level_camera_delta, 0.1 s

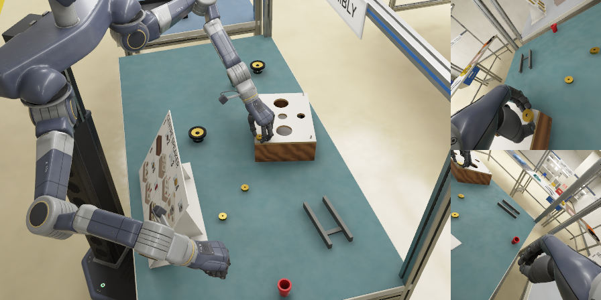R -81 951 573, 0 100 0, 94 0 34, 0, tips 15 43 124, 24 50 125, 6 51 125, -10 41 60, -21 41 55. L 66 1078 1190, 0 100 0, -68 0 73, 26, tips 15 -26 124, 24 -67 125, 6 -68 125, -10 -41 66, -22 -39 59. Base. Camera 2012, -4 69 72, 100 5 0

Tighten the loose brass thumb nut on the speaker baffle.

R500500500t500503499i498497499m500498499r500500500l500500500 L500500500500483500501t501501500m500500500r500500500l500500500 B500500500
